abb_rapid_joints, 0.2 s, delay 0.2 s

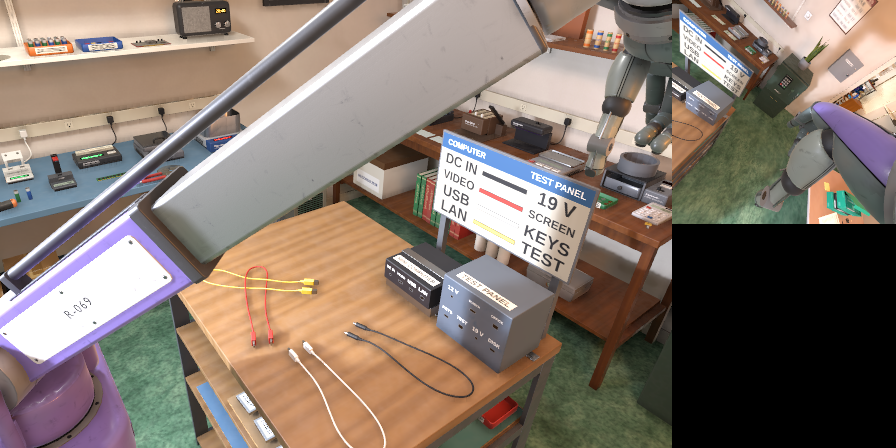R joints 46 129 327 26 -100 -35, 600 -439 654, 0 0 -100, 100 0 0, 70, tips 15 -10 122, 16 103 119, 5 46 102, -11 44 103, -24 54 100. Torso joints 702. Base. Camera 107 -634 825, 51 69 -50, 81 -58 2
MoveAbsJ [46.0,128.6,327.1,26.0,-99.9,-34.8], vmax, fine, tool0;
g_MoveTo 69.9;
Set_thumb [15.0,-10.1,121.9];
Set_index [16.2,103.3,118.6];
Set_middle [5.0,46.4,101.7];
Set_ring [-10.8,43.8,103.5];
Set_little [-23.6,54.4,99.9];
Set_torso [702.1];
Set_base [0.0,0.0,0.0];

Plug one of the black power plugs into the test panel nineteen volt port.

g_MoveTo 63.9;
Set_thumb [14.8,-9.7,122.0];
Set_index [15.5,102.3,118.6];
Set_middle [6.4,36.5,87.3];
Set_ring [-8.3,31.5,78.1];
Set_little [-18.1,32.4,70.5];
Set_base [0.2,0.0,0.0];
